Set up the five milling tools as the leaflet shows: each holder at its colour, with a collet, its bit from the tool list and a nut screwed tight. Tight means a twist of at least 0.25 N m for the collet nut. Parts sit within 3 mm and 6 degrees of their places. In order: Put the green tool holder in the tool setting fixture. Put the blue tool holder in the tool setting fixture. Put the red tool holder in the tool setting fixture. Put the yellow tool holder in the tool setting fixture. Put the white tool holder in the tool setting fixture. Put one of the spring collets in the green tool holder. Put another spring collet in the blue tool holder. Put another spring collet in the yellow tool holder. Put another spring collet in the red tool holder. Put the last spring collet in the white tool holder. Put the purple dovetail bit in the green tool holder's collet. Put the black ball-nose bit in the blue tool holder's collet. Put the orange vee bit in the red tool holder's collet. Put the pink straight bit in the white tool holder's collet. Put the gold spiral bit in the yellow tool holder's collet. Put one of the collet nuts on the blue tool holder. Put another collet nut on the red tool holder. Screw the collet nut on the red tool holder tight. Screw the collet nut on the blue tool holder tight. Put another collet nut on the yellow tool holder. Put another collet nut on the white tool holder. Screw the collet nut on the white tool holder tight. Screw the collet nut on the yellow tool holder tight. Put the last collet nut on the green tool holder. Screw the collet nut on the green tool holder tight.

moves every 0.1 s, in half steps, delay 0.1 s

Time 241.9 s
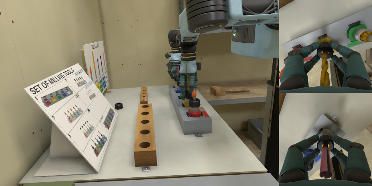C518 R548567525500600500583500556021t519482629i519519630m481519629r481482630e604500577 L546567450500600500544500590025t519519631i519478631m481480632r481521631e540493376

R501498498500594500500t499506499i500487496m500488497r500513496 L503502497500594500500t500494498i500511497m500510497r500491497
R501500498500624500500t499518492i500469485m500469486r500531485 L501502498500624500500t500483493i500528488m500526488r500476489e500496500
R501500498500634500500t500527485i500458472m500459474r500541473e499496502 L501500498500636500500t500473486i500540477m500539476r500464478
R501498498500638500500i500460473m500461475r500539474 L502500500500638500500
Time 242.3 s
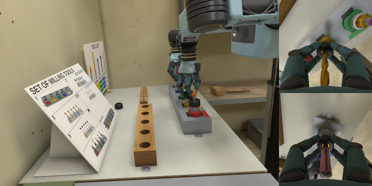C518 R549567525500600500600500496018t519483629i519517630m481517630r481484630e604501577 L546567450500600499589500546018t520516630i519482630m481483631r481516630e540493377

R501498498500638500500m500463476 L502500500500640500500t499477489i500535480m500535479r500467481
R501498498502638501500t498524487i500461474 L502500500502638500500t498480490i500534481m500533480r500469482
R501498498502638501500 L502500500502638500500t498481491i500533482m500532481r500470483e500494502
R501498498500640500500 L502500500500638500500t498482492i500532483m500531482r500471484
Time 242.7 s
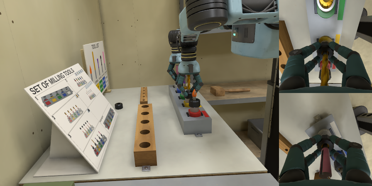C518 R548567525500600500565500424017t520484629i519517630m481516629r481484629e603500577 L546567450500600500594500466017t520515629i519482630m481483631r481516630e540492377

R501498498500640500500 L504500501500640500500i500531484m500531483r500472485
R502498500500640500500 L504500501500640500500t498482492m500530483
R501498498500638500500 L504500499500638498500i500530484e500494506
R503498497500638500500 L504500499500638500500t498483492i501529485m501529484r501473486
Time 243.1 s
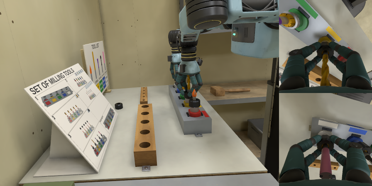C518 R548567525500600500498500400017t520484629i519517630m481516629r481484629e604500577 L546567450500600500548500412017t520515630i519482630m481483631r481516630e540491377

R503498497500638500500 L504500499500638500500
R503498497500638500500 L504500499500640500500
R503498497500638500500 L504500499500640500500
R503498497500638500500 L504500499500638500500e500494508
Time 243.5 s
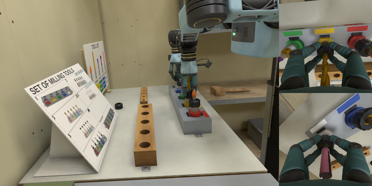C518 R548567525500600500418500442017t520484629i519517630m481516629r481484629e604500577 L546567450500600500458500409017t520515630i519482630m481483631r481517630e540490377

R503498497500640500500 L504500499500638500500
R503496497500640500500 L504500499500638500500
R501496498500638500500 L504500499498640500500
R501498496500638500500 L504500499498640500500t498482492i501530484m501529483r501472485e499496504
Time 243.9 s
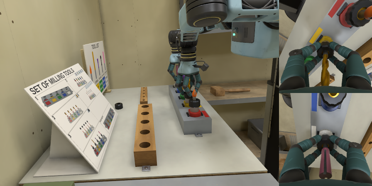C518 R548567526500600500401500511017t520484629i519517630m481516629r481484629e604501577 L546567450500600500408500460017t520515630i519482630m481483631r481517630e540490377

R501498496500638500500 L504500499500638500500i501530484m501530483r501472485
R501496496500638502500e494496500 L504500499500638500500i501530484m501529484r501472485
R501496496500640502500 L504500499500638500500
R501498496500640502500t498524488i501461473m501464477 L504500499500638500500i501530484m501529484r501472485
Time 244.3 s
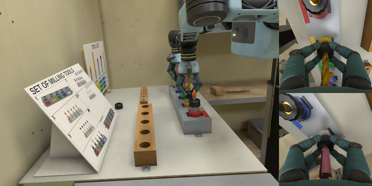C518 R549567525500600501441500581017t520484629i519517630m481516630r481484629e603500577 L546567450500600500409500541017t520515630i519482630m481484630r481516630e540489378

R501498498500638502500 L504500499500640500500i501530484m501529484r501473485e500492500
R501496498500638502500 L503500497500640500500i501530484m501529484r501473485
R501496498499630502500 L504498499500632500500i501530484m501529484r501473485
R501496498498594500500 L504498499500592500500i501530484m501529484r501473485
